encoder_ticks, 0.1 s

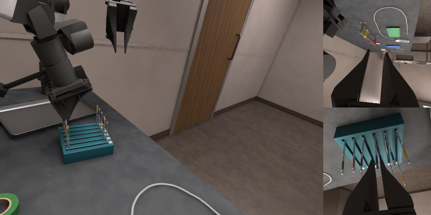R joints 52 11 97 50 96 15, 297 -11 951, 32 22 -92, -58 82 0, 10. L joints 18 4 71 68 58 -39, 395 118 1133, 32 -66 -68, 92 39 5, 24. Camera 536 -435 1231, 2 91 -42, 98 7 20
2638,2174,3156,2615,3145,2221,10,2257,2098,2852,2819,2708,1603,24

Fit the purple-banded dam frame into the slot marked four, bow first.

2638,2174,3143,2627,3145,2221,16,2257,2098,2852,2819,2708,1603,24
